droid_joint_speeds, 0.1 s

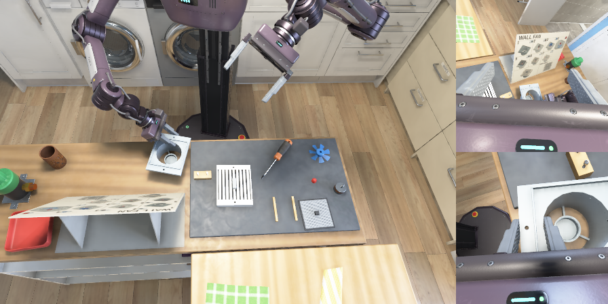R joints 24 36 -44 92 -66 -13 -159, 415 -44 74, -2 62 -78, 100 3 -1, 34. L joints 6 73 30 142 -68 -1 -43, 454 206 489, 73 -47 -50, -28 -87 42, 110. Torso joints 897. Base. Camera 937 237 1000, -48 -6 -87, -20 98 4

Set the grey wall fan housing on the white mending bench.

[-0.01, -0.02, -0.03, -0.08, 0.05, 0.01, -0.08, 1.00, 0.00, 0.01, -0.01, 0.00, 0.01, 0.00, 0.00, 0.00, 0.000, 0.000, 0.000, 0.00]
